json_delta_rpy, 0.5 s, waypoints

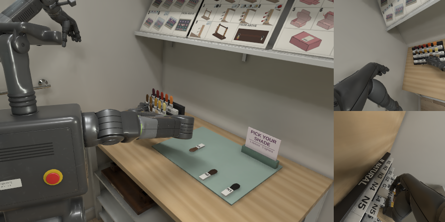R 569 -513 92, 34 -90 -26, 93 36 -1, 10, tips 17 29 107, 18 64 108, 7 45 62, -10 43 55, -22 42 51. L 512 -123 508, 7 -4 -100, -86 50 -8, 96, tips 15 12 123, 21 -106 124, 4 -106 125, -13 -107 122, -28 -104 102. Base. Camera -660 -179 650, 87 -30 -39, -31 -95 3

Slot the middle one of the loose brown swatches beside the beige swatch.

{"right": {"position": {"x": -0.8, "y": 0.1, "z": -10.2}, "rotation": {"roll": 1.3, "pitch": -0.5, "yaw": -2.2}, "grip": 0.00, "thumb": {"thumb_x": 0.8, "thumb_y": 6.1, "thumb_z": -3.0}, "index": {"index_x": 1.2, "index_y": -7.6, "index_z": -3.2}, "middle": {"middle_x": 0.0, "middle_y": 0.0, "middle_z": -0.1}, "ring": {"ring_x": -0.1, "ring_y": 0.2, "ring_z": -0.3}, "little": {"little_x": 0.4, "little_y": 0.0, "little_z": 0.0}}}
